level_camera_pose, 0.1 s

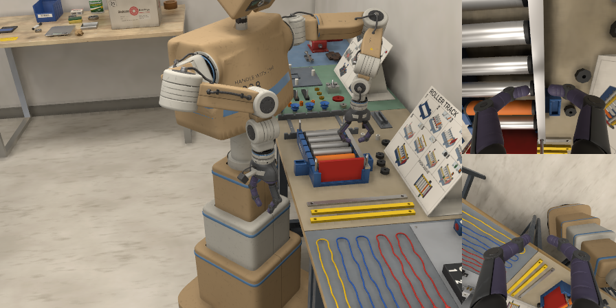R 49 810 1105, 0 100 0, -64 0 77, 27, tips 0 -22 146, 0 21 147. L 414 923 1628, -3 100 1, 100 3 6, 27, tips 0 22 130, 0 -22 130. Base. Camera 995, -3 50 86, 100 5 0
R512702526500600500436500577027t500500500i500500500 L604731657497600501600503506027t500500500i500500500 B500500500

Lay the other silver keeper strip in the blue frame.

L603722654497600500600503500023t500499499i500502499
